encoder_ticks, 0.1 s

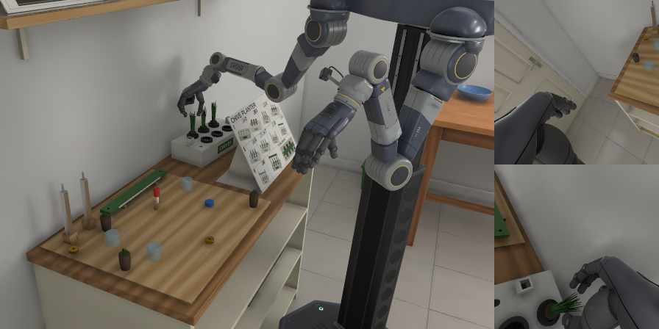R joints 89 42 -15 51 39 -68 -54, 258 -731 181, 0 0 -100, 88 -47 0, 37, tips 14 20 124, 24 72 126, 6 72 125, -10 41 63, -21 40 57. L joints -13 26 1 126 -8 -116 5, 428 145 384, 0 0 -100, -100 0 0, 96, tips 15 12 123, 21 -106 124, 4 -106 125, -13 -107 122, -28 -104 102. Torso joints 834. Base. Camera 1129 804 835, -54 -71 -45, -81 58 5
3058,2527,1876,2628,2495,1273,1431,37,14,20,124,24,72,126,6,72,125,-10,41,63,-21,40,57,1900,2349,2064,3479,1953,734,2110,96,15,12,123,21,-106,124,4,-106,125,-13,-107,122,-28,-104,102,834,0,0,2048

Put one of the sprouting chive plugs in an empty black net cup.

3044,2483,1869,2753,2441,1239,1552,41,15,19,124,24,74,126,6,75,125,-10,40,65,-21,40,58,1901,2349,2065,3478,1954,734,2109,96,15,12,123,21,-106,124,4,-106,125,-13,-107,122,-28,-104,102,834,0,0,2048
